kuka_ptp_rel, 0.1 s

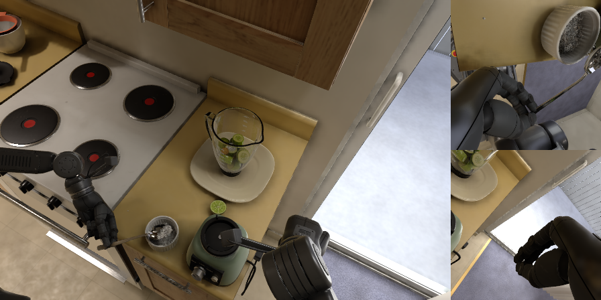R joints 133 70 -99 122 -93 88 -135, 400 -300 268, 1 -12 -99, 100 7 0, 0, tips 15 42 124, 23 50 126, 6 50 125, -10 42 60, -21 40 55. L joints 87 62 -103 116 135 -61 74, 278 103 72, -66 -75 -5, -23 14 96, 0, tips 16 -40 124, 24 -53 125, 6 -51 125, -10 -43 56, -22 -42 51. Torso joints 308. Camera 130 -246 883, 55 23 -80, 46 -88 7

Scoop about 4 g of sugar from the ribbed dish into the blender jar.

; hold
